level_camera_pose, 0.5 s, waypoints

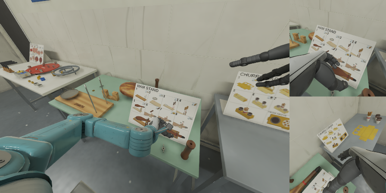R 304 119 271, -28 67 69, 90 42 -4, 96, tips 15 -12 123, 21 106 124, 4 106 125. L 111 419 285, 74 66 13, 28 -14 -95, 55, tips 15 -12 124, 21 -82 125, 4 -82 126. Base. Head 26 37. Camera 614, 0 60 80, 100 0 0
R576530318472567569590542496096t500500500i500500500m500500500 L528605321574566513528486405055t500500500i500500500m500500500 B500500500 E500500

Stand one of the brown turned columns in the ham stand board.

L542620310570571507511499401055
